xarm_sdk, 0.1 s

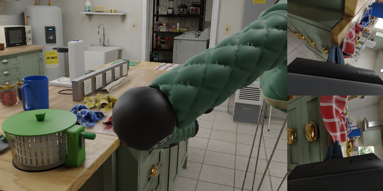R 558 -171 913, 82 50 -25, 22 13 97, 3. L 554 71 911, 72 -46 -52, 44 -28 85, 4. Base. Camera 255 1087 1400, 30 -91 -28, -95 -32 2
right.set_servo_cartesian([558.4, -170.6, 913.0, 104.7, 0.0, 121.5])
right.set_gripper_position(26)
left.set_servo_cartesian([553.5, 71.2, 910.8, 121.4, 0.1, 57.8])
left.set_gripper_position(30)
base.move(0.0, 0.0, 0.0)

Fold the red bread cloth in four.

right.set_servo_cartesian([557.3, -170.0, 911.7, 104.8, -0.1, 121.5])
right.set_gripper_position(57)
left.set_servo_cartesian([555.3, 69.8, 915.5, 120.3, 0.0, 57.8])
left.set_gripper_position(53)
